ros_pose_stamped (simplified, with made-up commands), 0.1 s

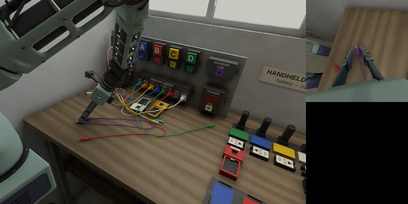R 379 151 846, -27 50 -82, 88 48 0, 30. Base. Camera -11 -394 1307, 75 42 -52, 53 -84 8
pose: {position: {x: 0.3789, y: 0.1508, z: 0.8456}, orientation: {x: -0.487, y: -0.821, z: -0.154, w: 0.256}}
gripper: {position: 0.0300}
base: {forward: 0.0000, left: 0.0000, turn_left: 0.000}

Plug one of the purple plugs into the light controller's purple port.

pose: {position: {x: 0.3772, y: 0.1536, z: 0.8462}, orientation: {x: -0.487, y: -0.820, z: -0.154, w: 0.257}}
base: {forward: 0.0002, left: 0.0000, turn_left: 0.000}
